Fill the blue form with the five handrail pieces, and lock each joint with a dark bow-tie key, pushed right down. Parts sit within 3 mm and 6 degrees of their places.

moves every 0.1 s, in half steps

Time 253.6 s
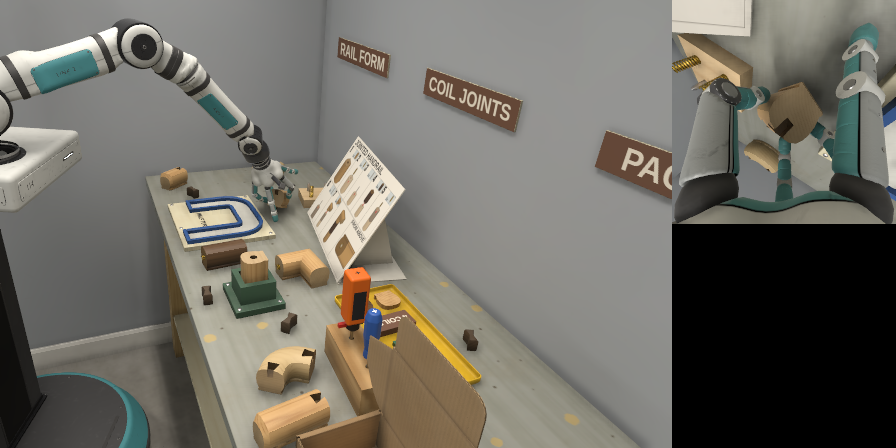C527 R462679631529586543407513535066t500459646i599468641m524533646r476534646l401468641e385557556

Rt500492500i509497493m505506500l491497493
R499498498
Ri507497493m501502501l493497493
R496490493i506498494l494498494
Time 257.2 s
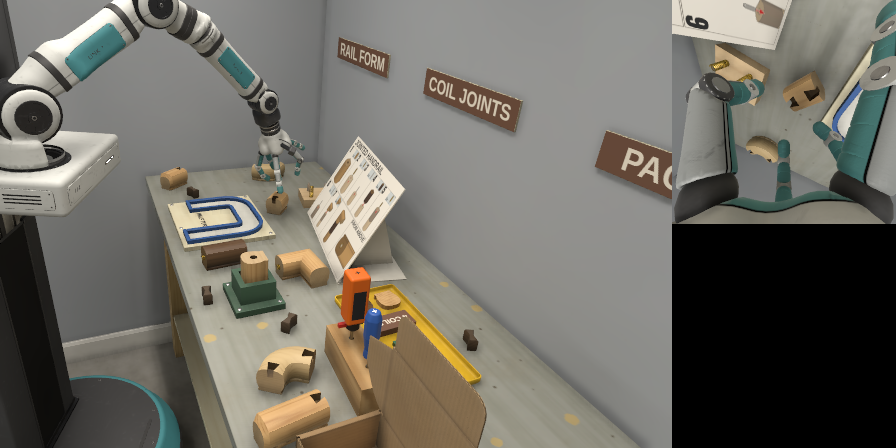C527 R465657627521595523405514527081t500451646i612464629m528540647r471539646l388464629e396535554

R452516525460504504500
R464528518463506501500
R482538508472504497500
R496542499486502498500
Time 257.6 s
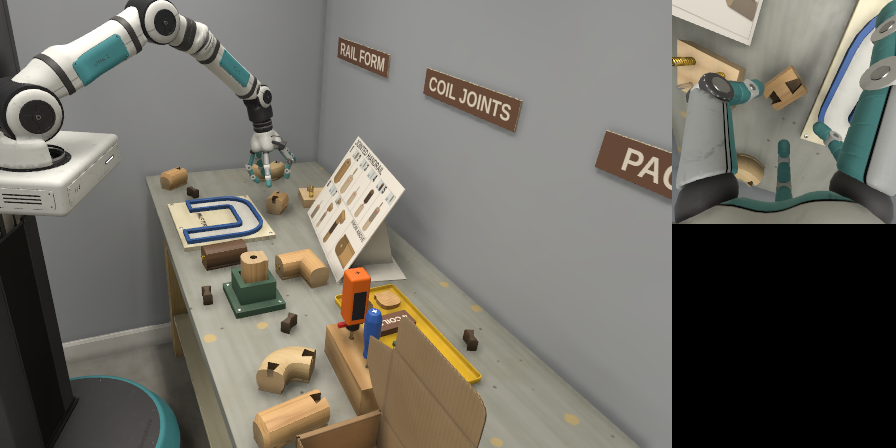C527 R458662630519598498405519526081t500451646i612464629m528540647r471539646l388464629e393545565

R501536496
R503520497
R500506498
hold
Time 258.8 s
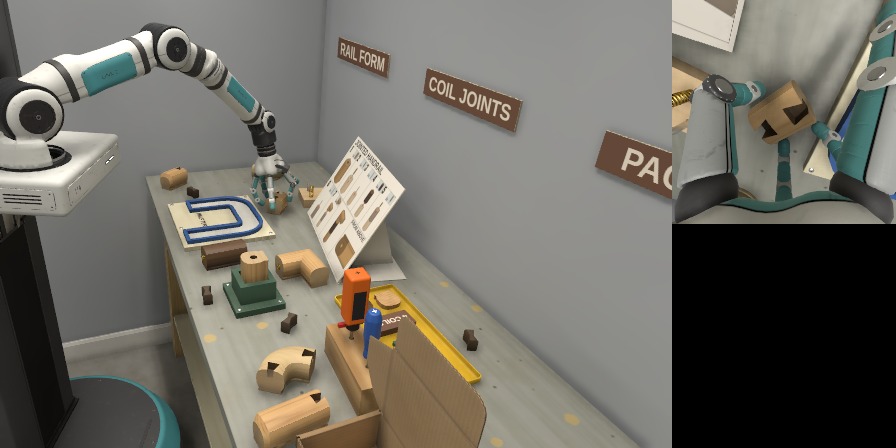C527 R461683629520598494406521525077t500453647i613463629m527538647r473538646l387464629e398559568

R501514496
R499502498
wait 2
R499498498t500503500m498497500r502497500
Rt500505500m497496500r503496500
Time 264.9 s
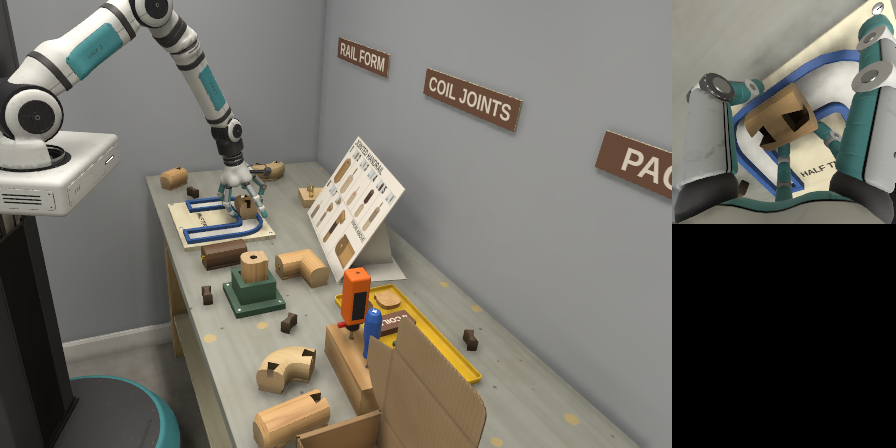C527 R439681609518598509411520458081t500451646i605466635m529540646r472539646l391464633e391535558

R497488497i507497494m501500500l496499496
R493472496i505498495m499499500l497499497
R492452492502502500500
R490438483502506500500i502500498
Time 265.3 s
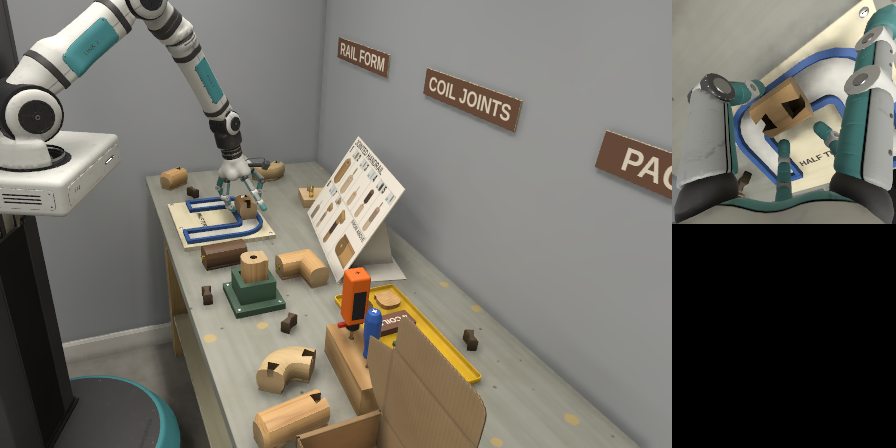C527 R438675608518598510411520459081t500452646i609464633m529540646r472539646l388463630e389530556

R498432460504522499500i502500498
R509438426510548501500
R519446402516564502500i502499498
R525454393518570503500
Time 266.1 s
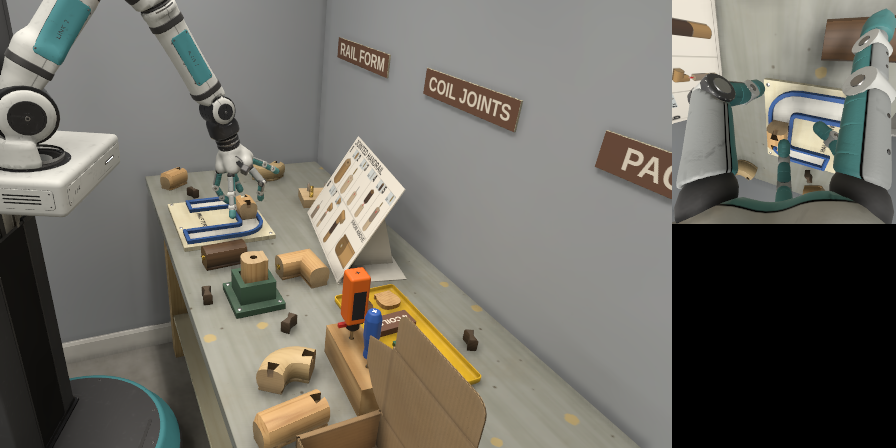C527 R447653567526596513416515552081t500452646i606465635m529539646r472539646l388463629e383510529

R528474390516572502500
R529476388514572503500
R529480386514570503500
R530484384514570502500
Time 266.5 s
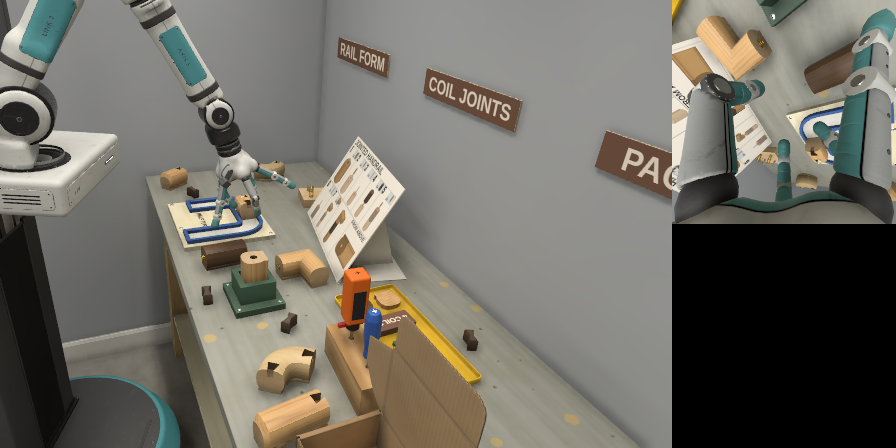C527 R453649542529595509456505589081t500452646i606465635m529539646r472539646l388463629e381505517

R530488384514570502500
R530490382512570501500
R532492382512572501500
R532494382513570499500
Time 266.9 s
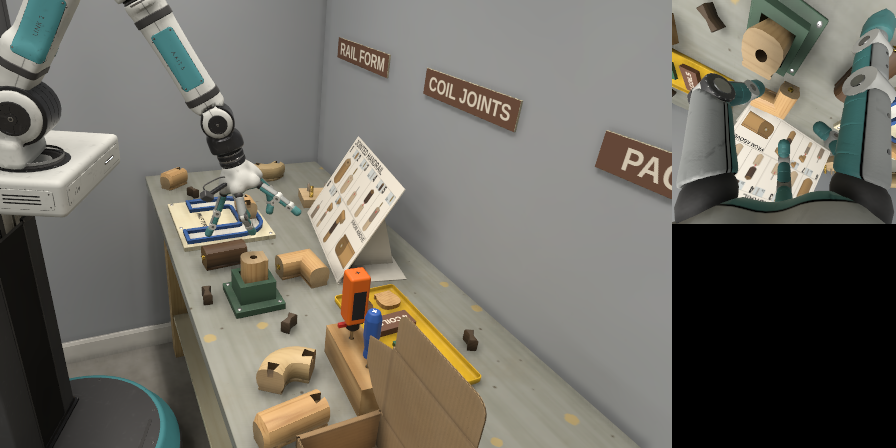C527 R461647517532595503509494599081t500452646i606465635m529539646r472539646l388463629e382504508

R530496382513570497500
R530496382513570497500
R530498384514570495500
R530500384514570493500
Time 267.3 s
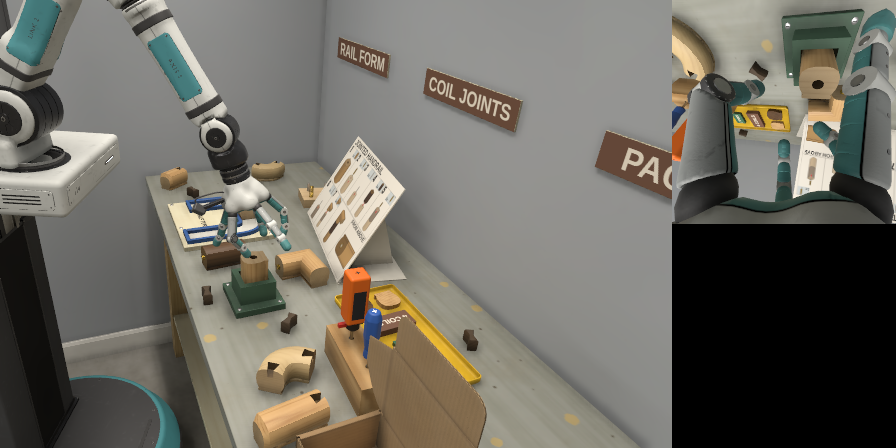C527 R467647491534594496558482579081t500452646i606465635m529539646r472539646l388463629e385506500

R530500384514570493500
R528502383516570494500
R527504385516570494500
R527506385517570496500
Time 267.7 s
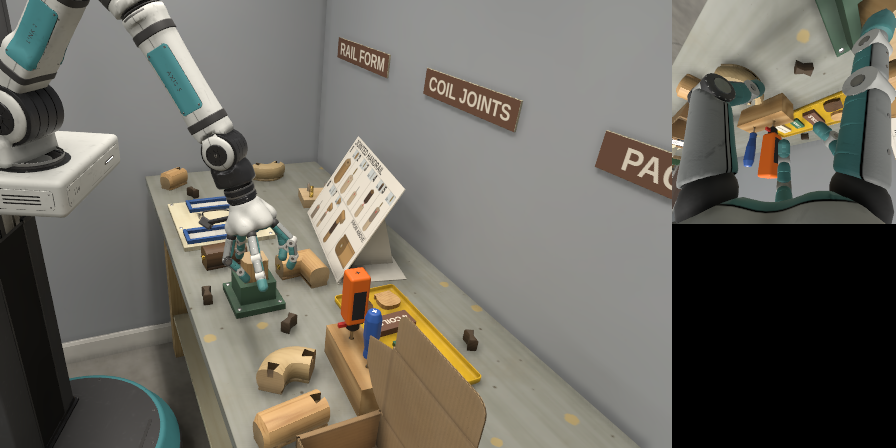C527 R473647469534593490587472542081t500452646i606465635m529539646r472539646l388463629e390509491

R527510385519570497500
R527514387521570497500
R526516389523570500500
R526518389522570502500
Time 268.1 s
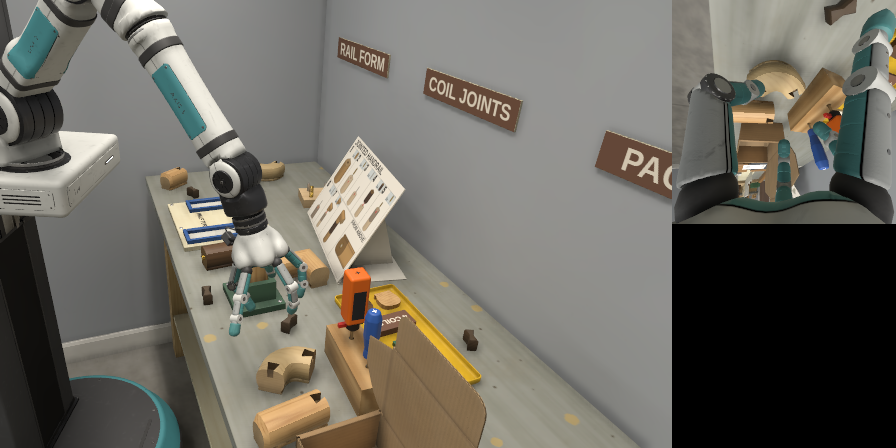C527 R480651441528595489593470479081t500452646i606465635m529539646r472539646l388463629e397517479

R526522389522570504500
R526524389521570505500
R525526395519566507500
R522526407517560506500
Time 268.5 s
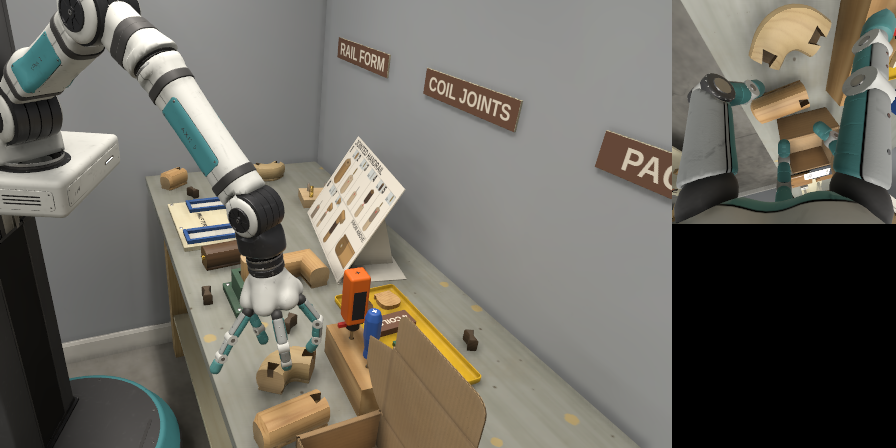C527 R485657420519598492574480436081t500452646i606465635m529539646r472539646l388463629e405531466

R519528424513550505500
R516532444507536504500
R511536466503522503500
R508538485
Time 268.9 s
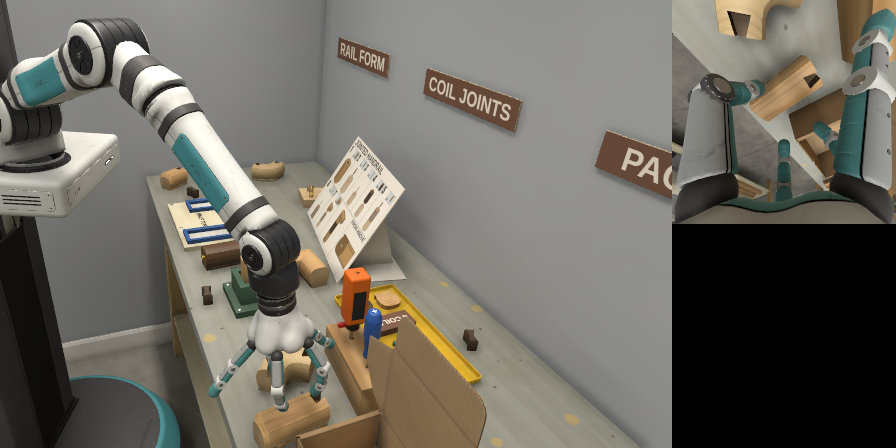C527 R489665406513599495552489416081t500452646i606465635m529539646r472539646l388463629e411545457

R505528497
R502512500
R500502502
hold
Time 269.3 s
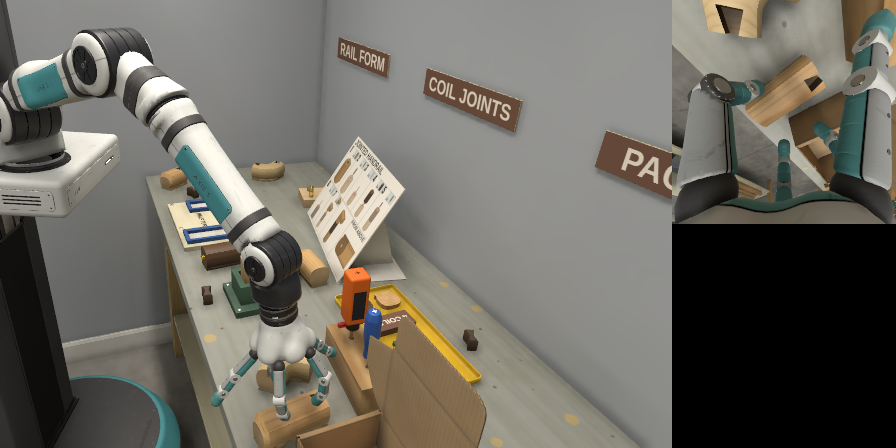C527 R490669406514599495553488416081t500452646i606465635m529539646r472539646l388463629e412549456

hold
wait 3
R497496503
hold
hold
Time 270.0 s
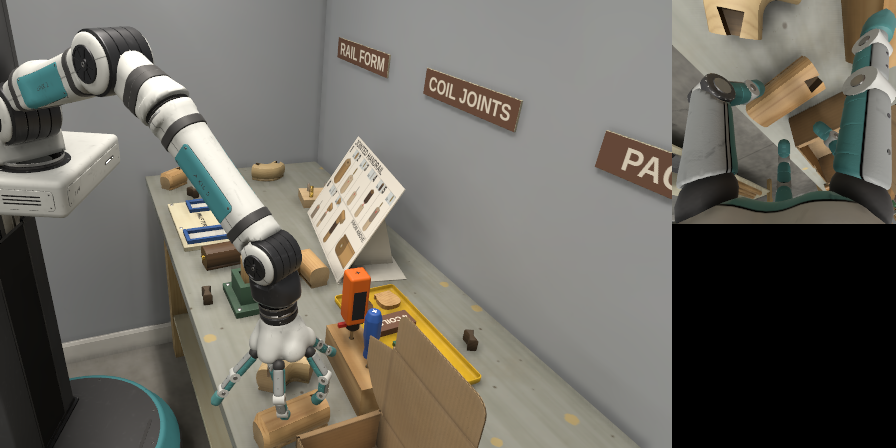C527 R490669406514599494553488416081t500452646i606465635m529539646r472539646l388463629e412548457

R498498501
hold
R498500501t500501500i506498494m499499500r501499500
R500514500t500502500m499498500
R502532499t500507499i504499496m496495499r504495499l503501503
R504548499t500501500i505499495m499499500r500499500l499500500
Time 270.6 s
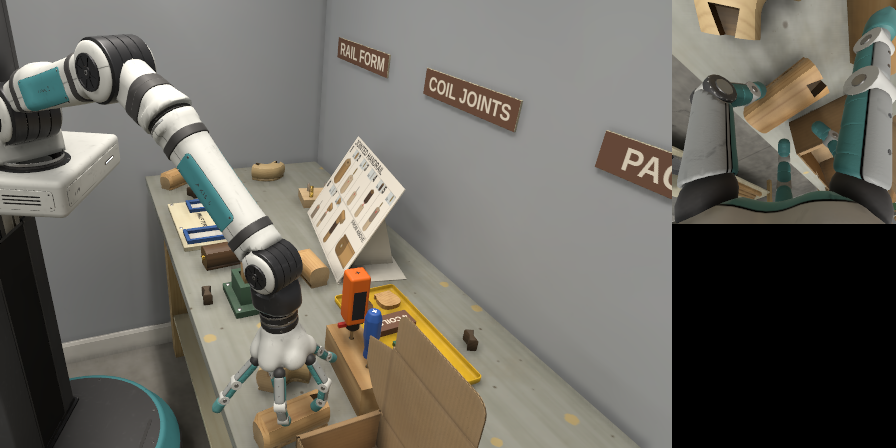C527 R490672406514599495553488416076t500454646i608465634m528538646r473538646l388463630e413551456

R506554500
R504548499
R502534499i505498495
R500516500
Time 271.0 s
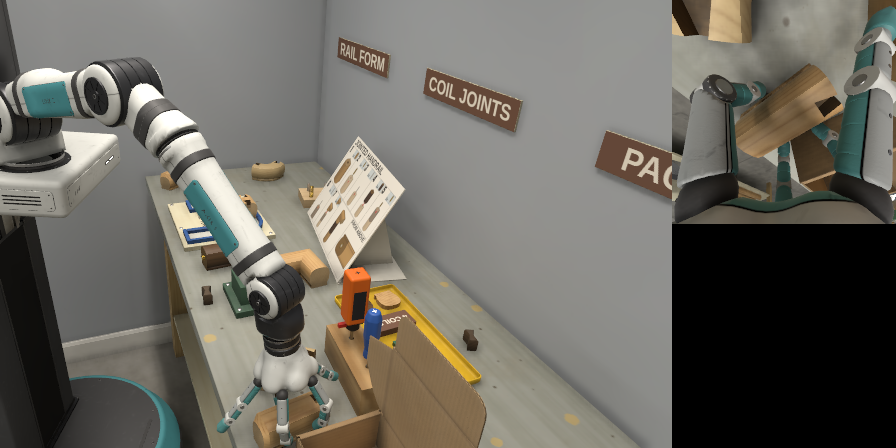C527 R492683405513599495553488416076t500454646i608465633m527537646r473537646l389464631e416559454

hold
Ri502499498l498499498
Ri502499498
Rt500501500i504499496m499499500r501499500
Rt500505500m497496500r503497500
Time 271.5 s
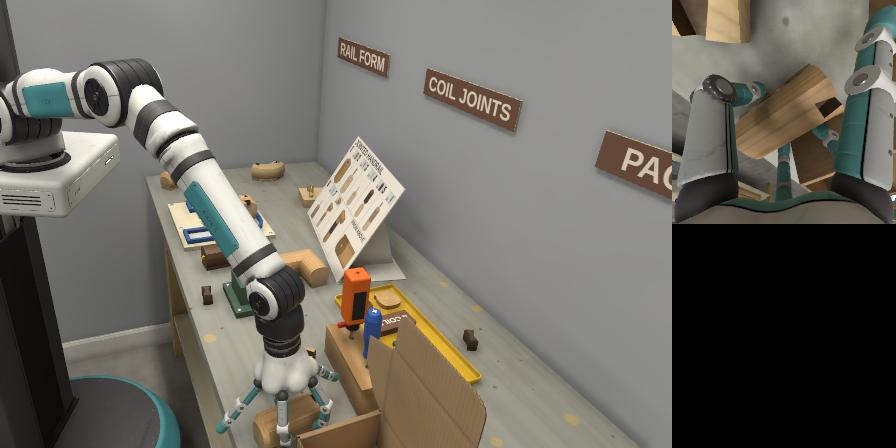C527 R492684405514599494553488416075t500454646i608465633m527537646r473537646l387463629e416560454

hold
Rt500505500m497496500r503497500
Rt500504500m497496500r502496500
Rt500504500m497496500r502496500
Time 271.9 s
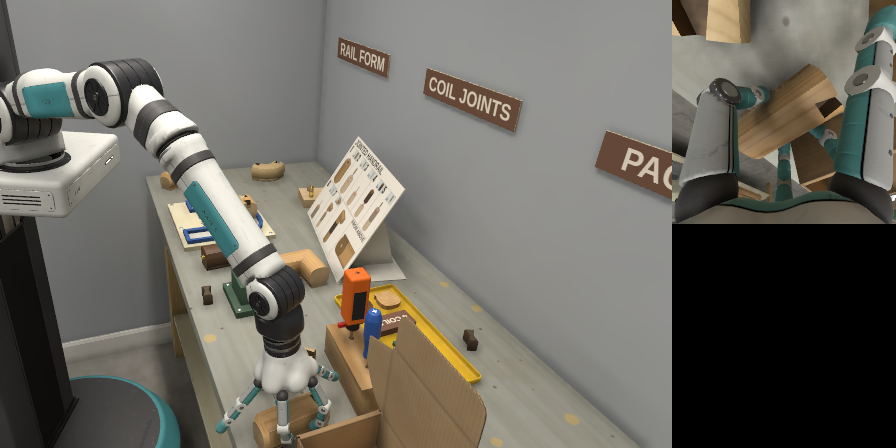C527 R492684405514599494553488416064t500460646i609465633m523532646r476533646l387463629e416560454

Rt500504500m497496500r502496500
Rt500504500m499499500r503497500
Rt500503499m498497499r502498499l501500500
Rt500512495i502499498m494490496r506492496l503501503
Rt500521491i499500501m489484492r510485493l505502505
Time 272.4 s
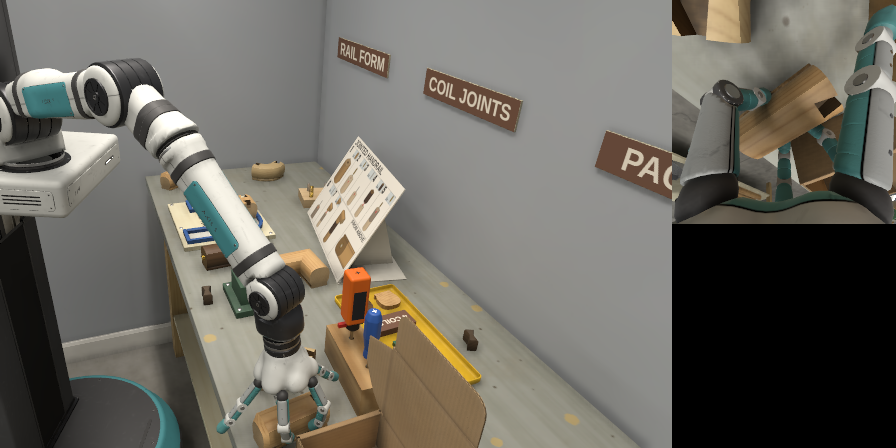C527 R492683405514599494553488416060t500462647i609465633m522531647r478531646l388463630e416560454

Rt500523490i496501503m488482492r511483493l506502505
R498494501t500523490i495502504r510483493l507503506
R498478501i494502504m490482493l507502505
R498460501i494502504m492482493r508484494l506502505
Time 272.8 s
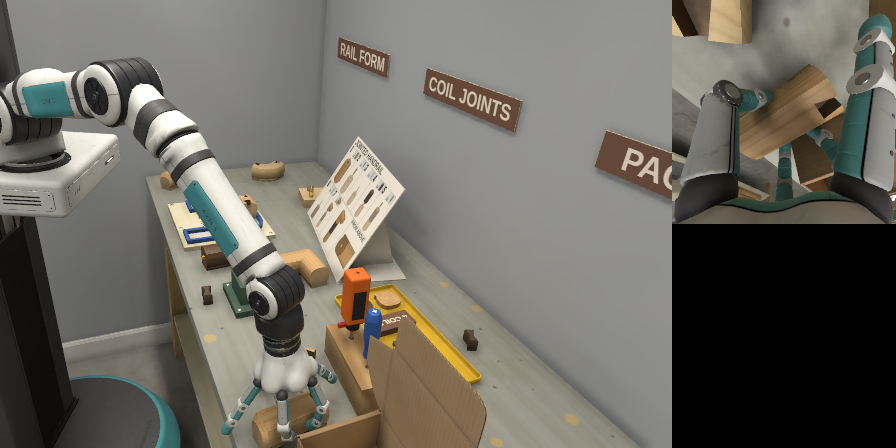C527 R492683405513599495553488416055t500464646i604466637m519530645r480530645l395466636e415559455

R496440509499502498500i494502504
R489430526i493502504l505502503
R480428561497504495500i493502504r507483494l503501502
R468438593496508491500
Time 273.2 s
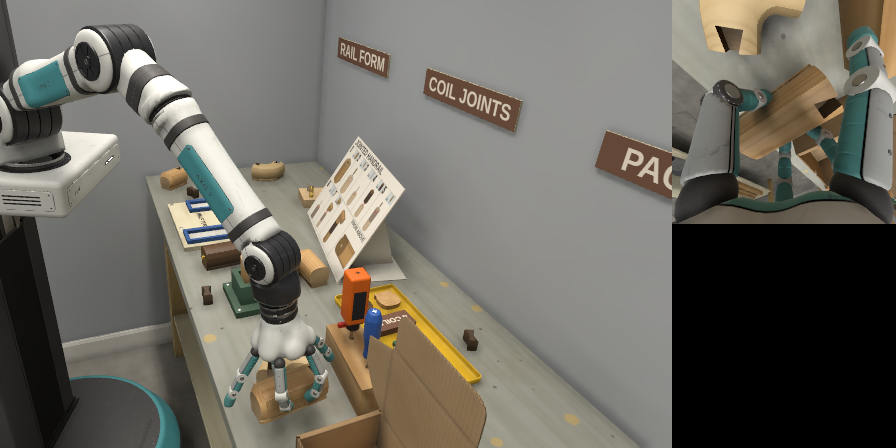C527 R490671409515599493551487415055t500464646i597469641m519530646r480530645l402468641e412544460

R461444612494508490500i495502503m493481492r507483493l503501501
R458448615494508490500l502501501
R458452615496506491500
R456458615498506491500m494481492r506483493l504501502
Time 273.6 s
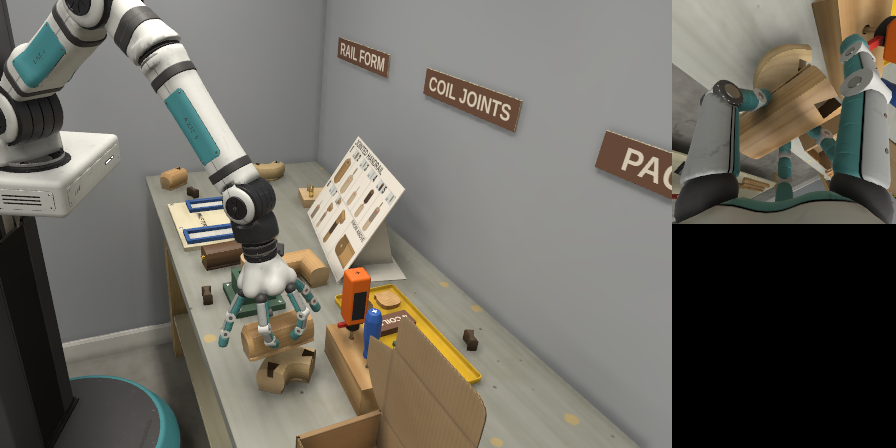C527 R481658437523596487544478413055t500464646i591471645m519529646r480529646l404469642e403524475

R456462617498506491500
R454464616500504492500
R452470616503502495500
R450474615505500495500m495481493r505482494l502501501
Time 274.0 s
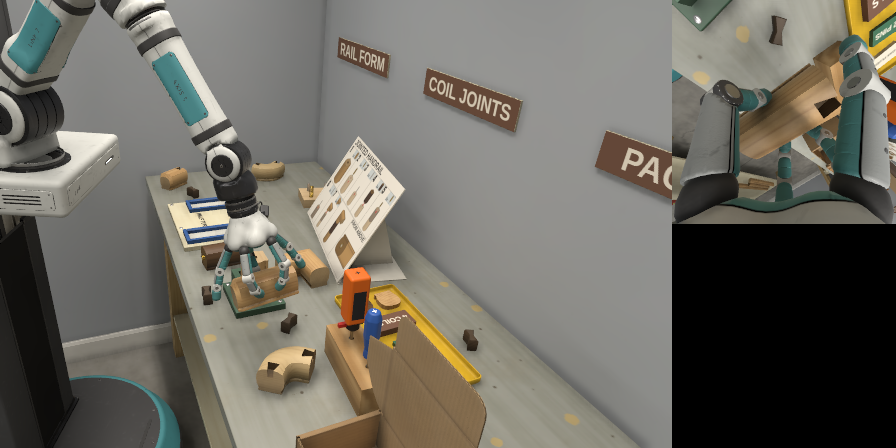C527 R472651462529595486540475412055t500463646i591471645m520529646r480529645l408470644e392511488

R448480615507500496500
R445484616509498498500
R445490616508498500500
R447492617510498501500m495480493r504482493l502500500
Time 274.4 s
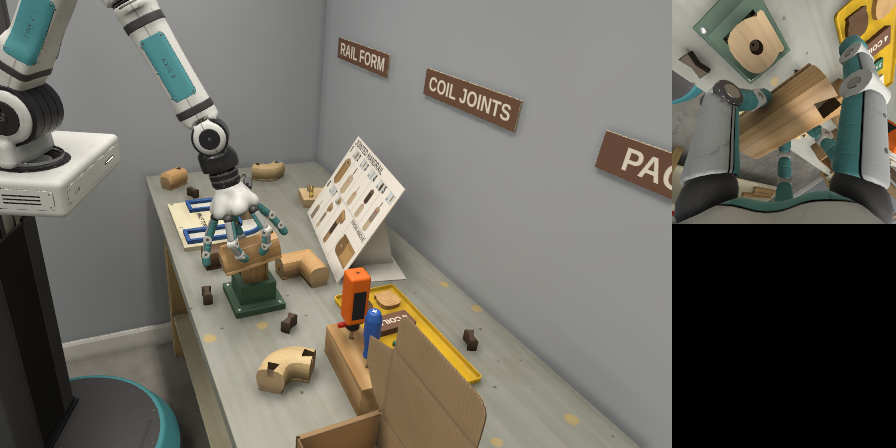C527 R460647488531595491540478411055t500463646i591471645m520529646r480529646l410471645e382504499

R447494617510498502500
R445498616509498504500
R445502616511500505500
R445502616511500507500
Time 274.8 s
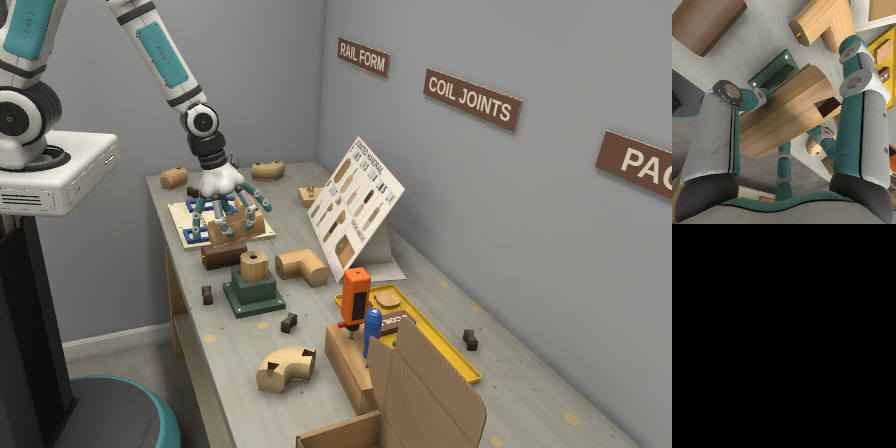C527 R448647514530595498541485410055t500463646i591471645m520529646r480529646l412471645e375502507

R447506617509500506500m497480492r503482493
R447510617506500508500
R446516614502500509500
R446520614499500510500
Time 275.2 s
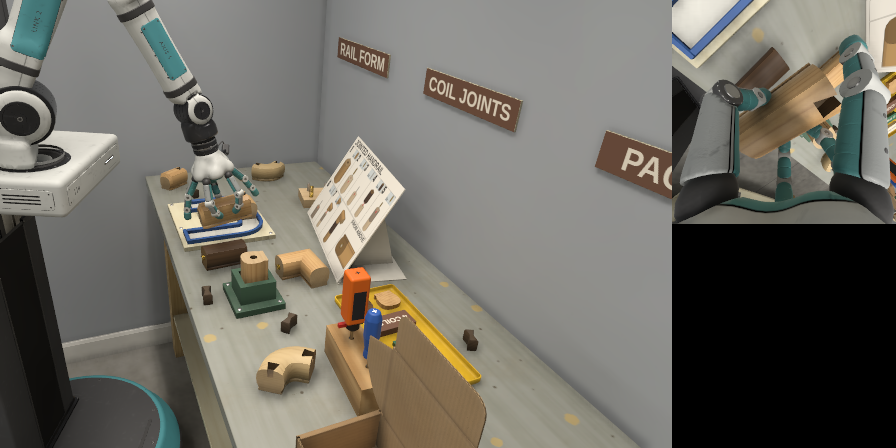C527 R437649540525597500541490410055t500463646i591471645m520528646r480528646l412471645e373502516

R448528615497502512500
R449534611495502513500
R451538603493502513500m498481493r502482494
R459542589491502510500
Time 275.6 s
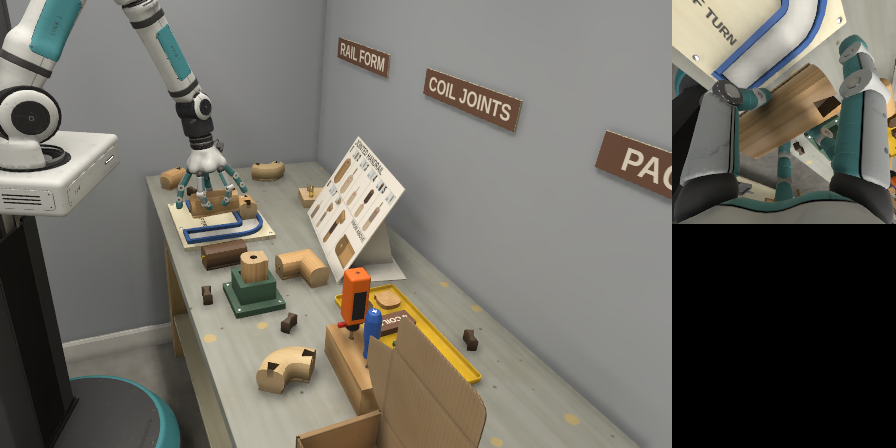C527 R425657564517599495541489410055t500462646i591471645m520528646r480528645l412471645e376507531

R472552559494502507500
R486558530
R494552509501500502500
R498540501t500525489r501482494
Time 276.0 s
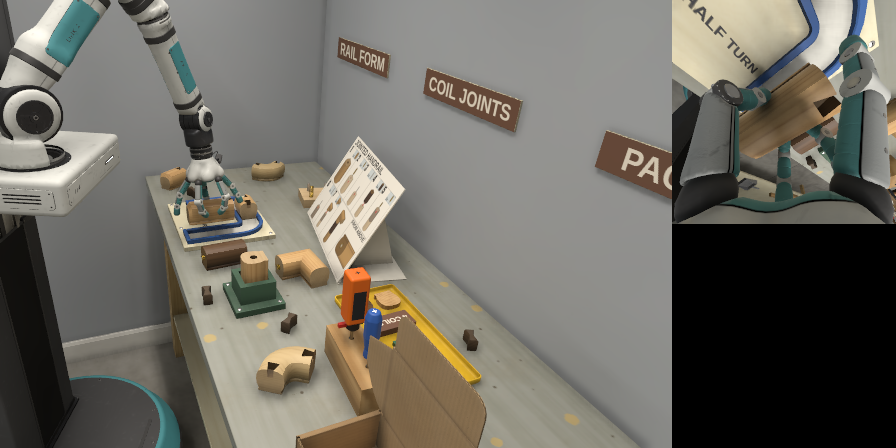C527 R421667573513599492541487410055t500462646i591471645m520528646r480528646l412471645e382516543

R499522498
R499508498
hold
Rm499481493r500482494
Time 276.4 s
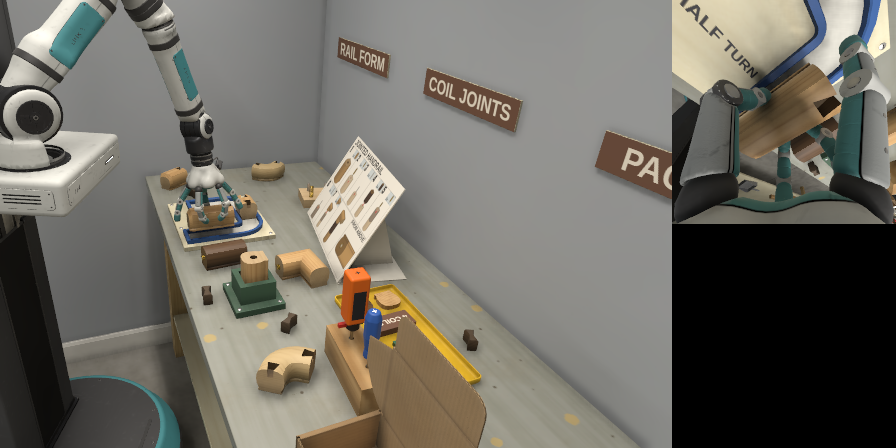C527 R421672573513599493541488410055t500462646i591471645m520528646r480528646l412471645e384518545

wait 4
R499496496
Rm500481494r499482494
hold
hold
R501508496501500502500
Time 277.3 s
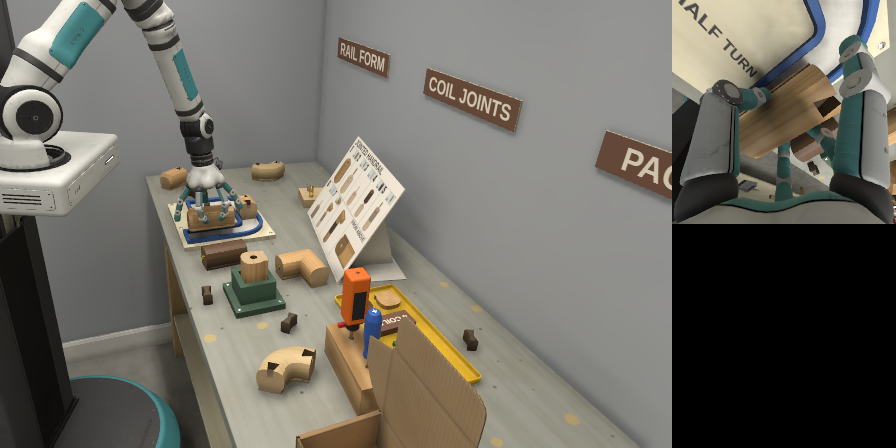C527 R421672572513599493541488410055t500462646i591471645m520528646r479528646l412471645e384518545

R503520495503500503500
R503522495503500503500
R500516498m501480493r498482494
R498514500
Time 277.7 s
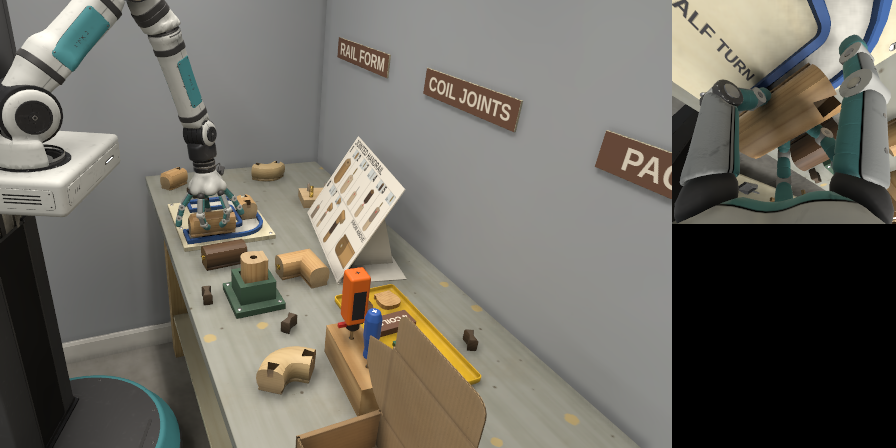C527 R422677572511599494541490409055t500462646i591471645m520528646r479528646l412471645e387521546

R496514499
R499510498
R499508498
hold
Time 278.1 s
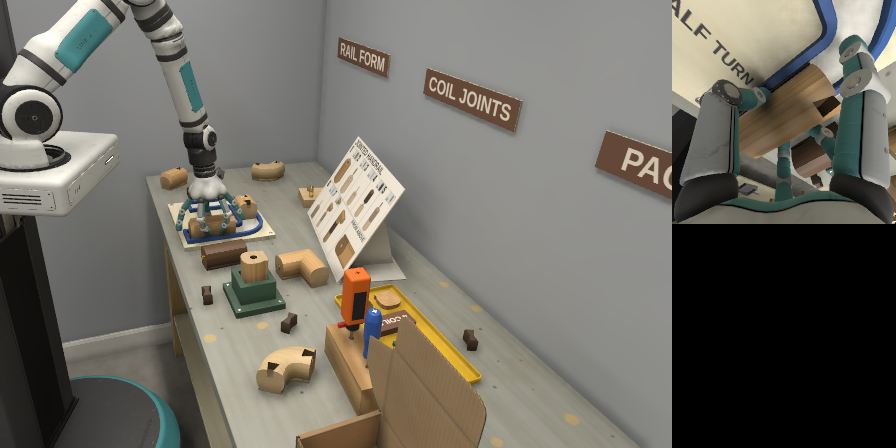C527 R422680572511599494541490409055t500462646i591471645m520527645r479527645l412471645e389523548

hold
Rm502481494r497483495
hold
R499496498
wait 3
R498498500t500522491m502484496r498485496
Rt500510497m500494499r500495499
R499498498t500499500m501500500r499500500
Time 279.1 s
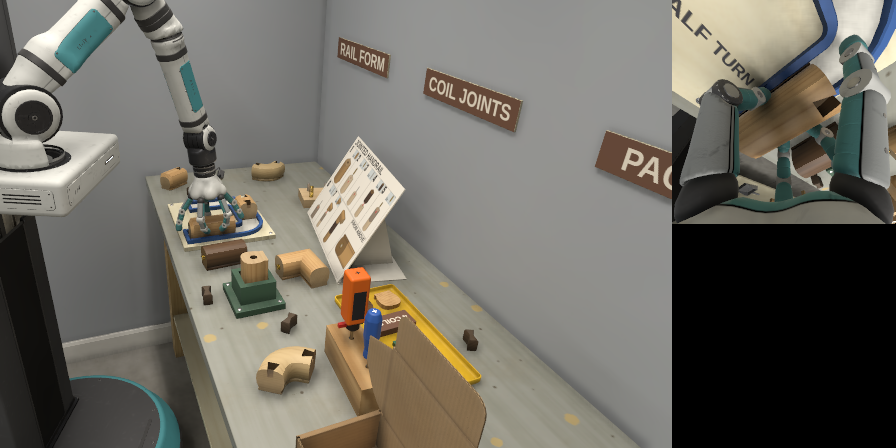C527 R422680572511599494541490409055t500462646i591471645m521528646r479528646l412471645e389523548

Rr499500500
Rm501501500r499501500
Rt500500499r499501500
Rt500499500i503499499m502503500r497503500l497499499
Rt500495500i507498496m506507500r495506500l492498496
Rt500492500i512496493m507508500r494508500l487496493
